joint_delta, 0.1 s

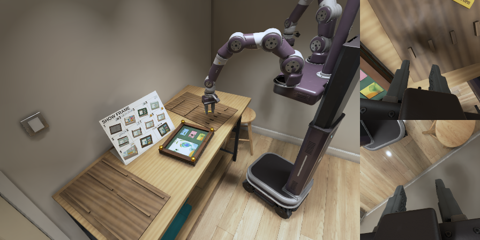R joints 18 9 7 135 1 29 -98, 314 -268 317, 1 0 -100, 98 -18 1, 50. L joints 32 46 36 73 -1 24 -56, 417 414 102, 0 1 -100, -42 -91 -1, 35. Torso joints 837. Base. Camera -347 1212 870, 65 -46 -60, -63 -77 -9

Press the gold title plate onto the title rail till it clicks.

R500500500500500500499500 L466516488481509516706500 B500500500
